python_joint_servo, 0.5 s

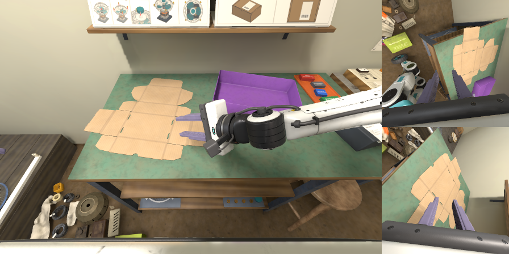R joints 97 39 -116 129 23 -38 6, 444 25 140, 50 64 -59, 61 22 76, 40. L joints 70 129 -63 128 128 -69 80, 274 404 232, 35 -37 -86, 91 -7 40, 40. Torso joints 351. Base. Head 0 52. Camera 145 0 514, 62 0 -78, 0 -100 0
right.servo_j([1.692, 0.672, -2.024, 2.259, 0.405, -0.661, 0.107])
right.gripper.move(0.040)
left.servo_j([1.224, 2.246, -1.105, 2.241, 2.241, -1.209, 1.398])
left.gripper.move(0.040)
torso.move(0.351)
base.move(0.000, 0.000, 0.000)
head.move(-0.001, 0.902)

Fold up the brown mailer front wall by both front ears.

right.servo_j([1.579, 0.450, -1.787, 2.164, 0.769, -1.160, 0.684])
left.servo_j([1.344, 1.901, -1.437, 1.960, 2.301, -1.133, 0.728])
